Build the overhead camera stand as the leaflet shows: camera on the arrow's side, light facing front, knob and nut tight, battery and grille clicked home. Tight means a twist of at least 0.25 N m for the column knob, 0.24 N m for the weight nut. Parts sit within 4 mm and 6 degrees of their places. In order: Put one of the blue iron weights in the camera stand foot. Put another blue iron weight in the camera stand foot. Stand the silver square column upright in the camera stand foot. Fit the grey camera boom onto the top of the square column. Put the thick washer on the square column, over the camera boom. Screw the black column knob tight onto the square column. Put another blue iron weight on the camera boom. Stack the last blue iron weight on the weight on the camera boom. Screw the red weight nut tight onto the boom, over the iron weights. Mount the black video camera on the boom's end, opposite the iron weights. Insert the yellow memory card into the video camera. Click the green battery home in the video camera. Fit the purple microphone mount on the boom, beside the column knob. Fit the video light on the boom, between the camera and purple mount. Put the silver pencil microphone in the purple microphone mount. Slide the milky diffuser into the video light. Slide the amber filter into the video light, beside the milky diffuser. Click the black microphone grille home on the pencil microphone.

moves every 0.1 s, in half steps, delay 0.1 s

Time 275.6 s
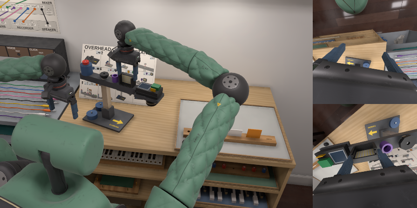C536 R470672534500600499410501544069e562631448 L409685485500600500411500545110e288659493

R500498496502498501510
R500498496502498501508
R501498498500500500500
hold
R499492497
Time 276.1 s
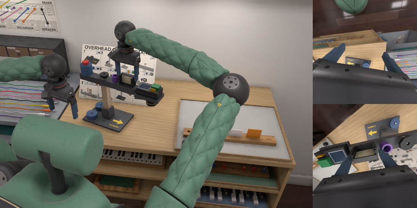C536 R470672534500600499410500543077e562631448 L409685485500600500411500545110e288659493

R500478496
R506460494502502501500e488486500
R520442491502508501500
R542436487500516500500
R572452480500522500500
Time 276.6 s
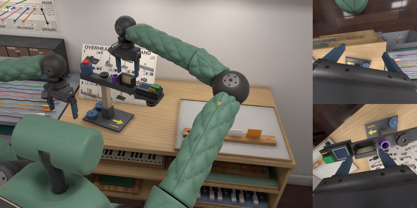C536 R471665533500600500411500546077e562628446 L409685485500600500411500545110e288659493

R596478476500526500500e550500459
R606502473500528500500e561508454
R606514473500528500500e561514454
R598524473500528500500e559520457
R597532475500530500500e559524457
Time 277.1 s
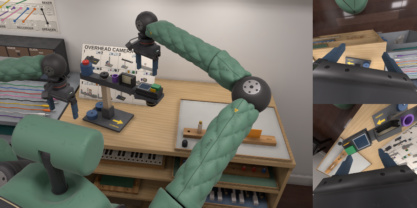C536 R494661528500600500424500564077e576627433 L409685484500600500411500545110e288659493

R596536474500532500500e556526458
R596540474500532500500e553528458
R594544475500532500500e550530459
R594548475500532500500e548530459
R592554476500532500500
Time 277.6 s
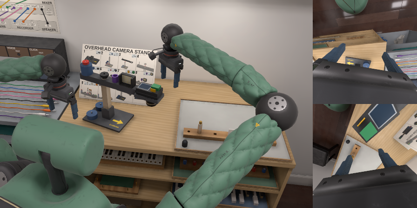C536 R519672522499600500445500583077e591632419 L409685485500600500411500545110e287659493

R586556477501530498500
R582560479500528500500
R581566478498528499500e538536467
R578572479500528500500e535536468
R568576480501526498500e530536472
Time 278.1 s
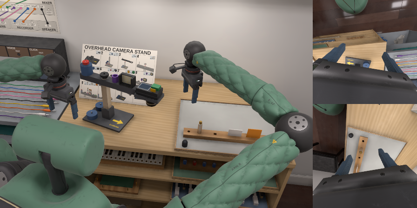C536 R541688517499600500469500595077e604641407 L409685485500600500411500545110e287660493

R556580484500522500500e525542483
R541578488500518500500
R524564492
R513542494
R505520496
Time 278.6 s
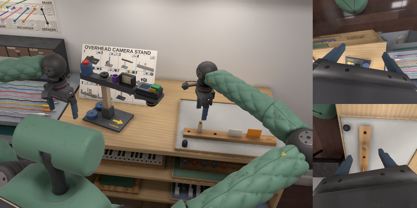C536 R554709514500600500486500599077e611651400 L409685485500600500411500545110e287660493

hold
hold
R499498497500500500461
R499504497
R499510497
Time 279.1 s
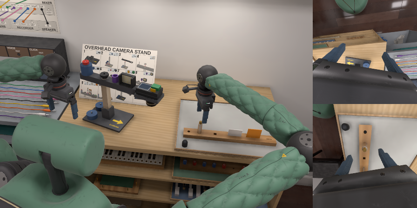C536 R554710514500600500486500599071e611651400 L409685485500600500411500545110e287660493

R502514497
R502514497
R500516496
R499516497
R499522497e498506511
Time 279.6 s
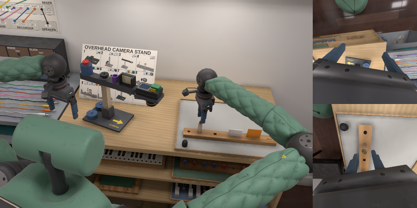C536 R554715514500600500486500599038e612653401 L409685485500600500411500545110e287660493

R502528497
R502536497
R501538498
R501532498
R499524497
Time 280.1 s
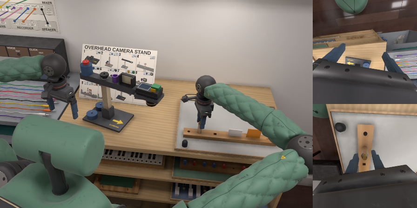C536 R554724514500600500486500599038e612656402 L409685485500600500411500545110e287660493

R500512496
hold
hold
hold
R501498498500500500462
hold
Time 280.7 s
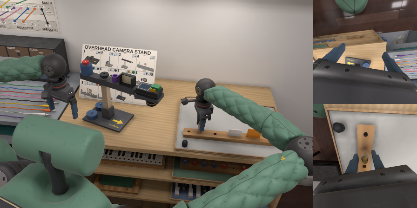C536 R554726514500600500486500599038e613657402 L409685484500600500411500545110e287660493

hold
hold
hold
R499490497
R499482497
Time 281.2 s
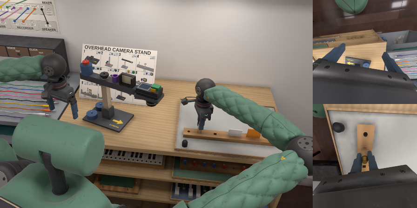C536 R554726514500600500486500599018e613657402 L409685485500600500411500545110e287660493

R501472498
R501464498
R499448497500504500500
R497434498500508500500e488470504
R490418501500510500500
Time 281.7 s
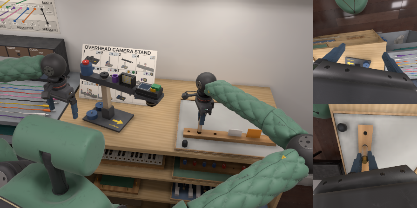C536 R554717514500600500488500599018e612655401 L409685485500600500411500545110e287660493

R482400502500512500500
R471394505500516500500
R464394508500518500500e469452523
R456396510500518500500e461446527
R447398511500518500500e458446532
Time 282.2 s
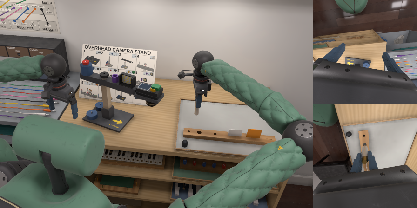C536 R546689516500600500503500600018e604640404 L409685485500600500411500545110e287660493

R442404513500518500500e456452536
R439406513502518501500e452452538
R434414514500518500500e448454540
R428414515500520500500e443452544
R424418518500520500500e439454546
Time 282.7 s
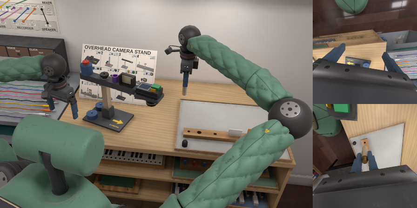C536 R529666520500600499520501598018e592626411 L409685485500600500411500545110e287660493

R421420518502520501500e437456545
R419426519502520501500e433458545
R416430520500520500500e429460547
R413436520500520500500e425462549
R408438521500520500500e421464549
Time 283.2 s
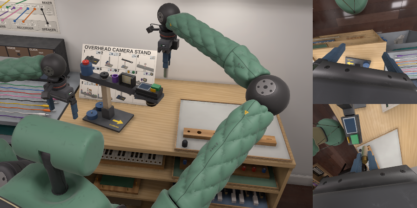C536 R510649526500600499535501594018e579616419 L409685485500600500411500545110e287659493

R408446521502518501500e419468548
R403450521502518501500
R401458524502520501500
R398466525500518500500
R396480525500518500500e407484552
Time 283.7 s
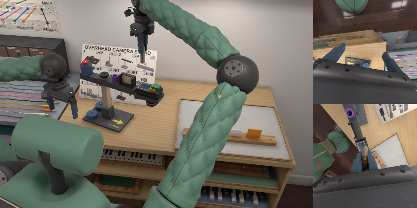C536 R485637532499600500551501586018e558606429 L409685485500600500411500545110e288659493

R394496524500518500500e406490549
R402520523503516499500e421502549
R410544521502514501500e435514549
R436566514502512501500
R459580509502510501500
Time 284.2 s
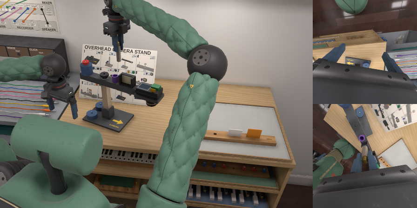C536 R458644539500600500564500577018e537604440 L409685485500600500411500545110e288659493

R482570502
R492550497
R498522496500500500500
hold
hold
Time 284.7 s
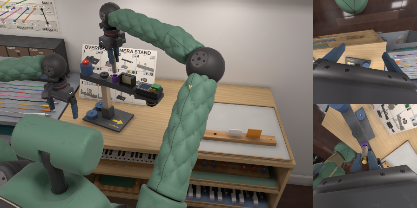C536 R455656540500600500565500576018e537607443 L409685484500600500411500545110e288659493

hold
hold
hold
R503498495
R503496495
hold
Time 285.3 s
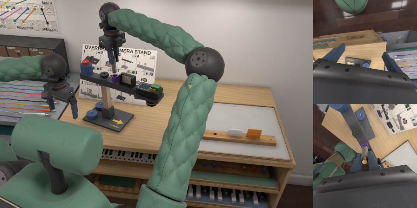C536 R455656540500600500565500576018e538607443 L409685485500600500411500545110e288659493

hold
hold
R502506497
R503514495
R503516495499500502500
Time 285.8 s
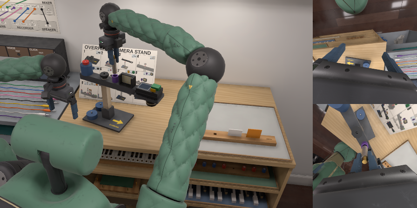C536 R455658540500600500565500576018e538608443 L409685485500600500411500545110e288659493

R500512496
R500508496
R500506496
R500506496
R499506497
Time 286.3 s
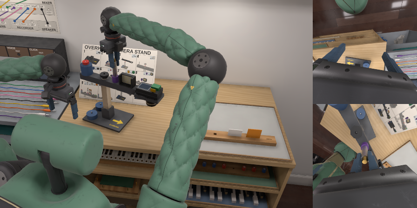C536 R455661540499600500565501576018e540609444 L409685485500600500411500545110e288659493

R501502498
Re486504510
hold
R500496496
hold
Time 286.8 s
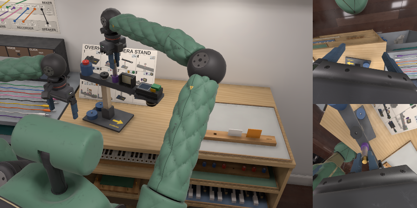C536 R455662540499600500565501576018e539608444 L409685485500600500411500545110e288659493

hold
R502508497
R499518497
R499520497
R499514497
hold
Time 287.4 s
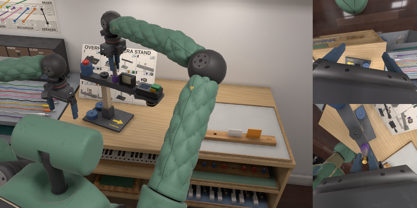C536 R455665540499600500565501576018e540610445 L409685485500600500411500545110e288659493

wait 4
R499496497
hold
hold
hold
R500498496500500500512
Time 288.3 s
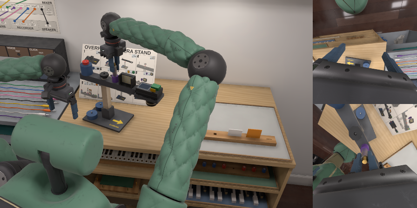C536 R455666540499600500565501576018e540610445 L409685485500600500411500545110e288659493

hold
hold
hold
R499486497
R501468498
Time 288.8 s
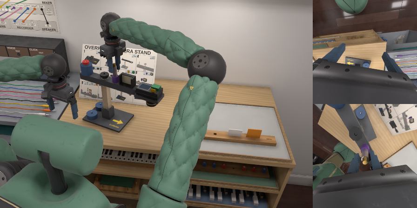C536 R455666540499600499565501576030e539610445 L409685485500600500411500545110e288659493

R502450497
R506436494
R527434491500498500500
R561446482500494500500e526494481
R593468477500490500500e553502473
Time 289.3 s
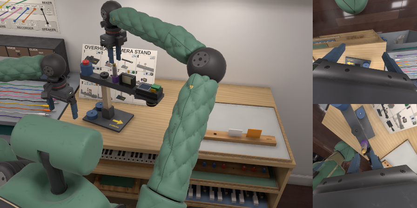C536 R460652539499600499564501577030e541606441 L408685485500600500411500545110e288659493

R607488474500490500500e569512471
R608506472500488500500e574522474
R610516473500488500500e575526472
R607522474500488500500e573530471
R606526473501488498500
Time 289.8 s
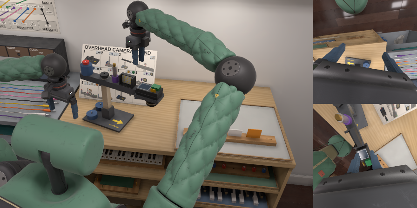C536 R485653533499600500557501582030e558608432 L409685485500600500411500545110e288659493

R604528472501488498500
R606530473500488500500
R604532475500488500500e563536472
R604536475498486499500e561536468
R600536474500486500500e557538468
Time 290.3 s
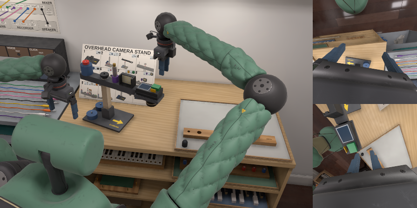C536 R512662527499600500547500588030e578616421 L409685485500600500411500545110e288659493

R603540474500486500500e559544467
R603540474500488500500e557546468
R600540474500488500500e551544469
R597542475500488500500e548546469
R597544475501486498500e547546468
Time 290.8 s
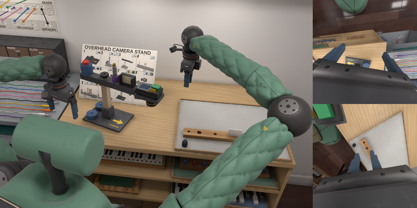C536 R538673521499600500536500593030e594626409 L409685484500600500411500545110e287659493

R599548476499486497500e544546469
R597548475500488500500e541546469
R596550476500488500500e539546468
R597556475500488500500e537546469
R593558477501488498500
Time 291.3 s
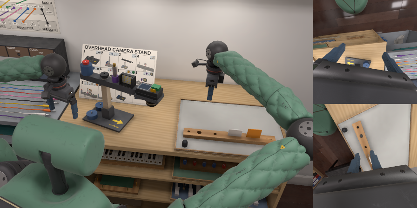C536 R564686516500600500525500597030e606637398 L409685484500600500411500545110e287660493

R592558476500488500500
R586562477500490500500
R585566479500490500500
R577572481501490498500e522542481
R566574483501492498500e518538488
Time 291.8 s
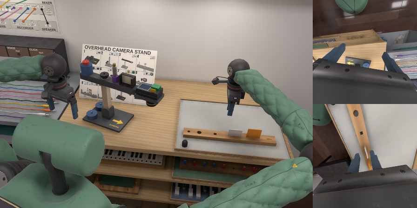C536 R588705510500600500514500599030e616651386 L409685485500600500411500545110e287660493

R549570487e514536493
R527554491e508530505
R512534493
R502514497
hold
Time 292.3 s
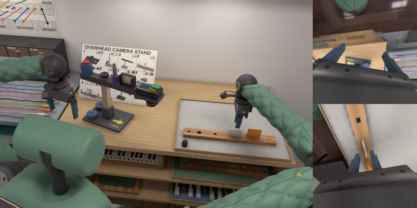C536 R595718508500600500513500599030e618657384 L409685485500600500411500545110e287660493

hold
hold
R501510498500500500491
R502524497
R500536496
R500534496
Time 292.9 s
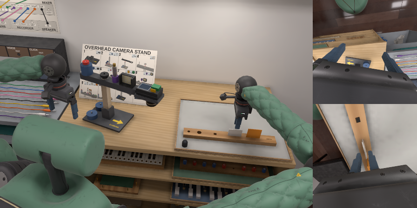C536 R595720508500600500513500599021e619658384 L409685484500600500411500545110e287660493

R499530497
R499518497
R499508497
hold
hold
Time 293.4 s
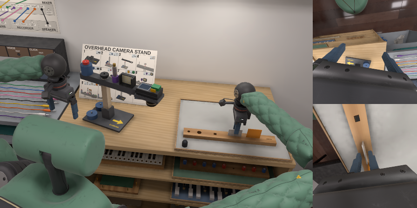C536 R595727508500600500513500599021e620661384 L409685484500600500411500545110e287660493

hold
R499498497500500500479
hold
hold
hold
R499492497
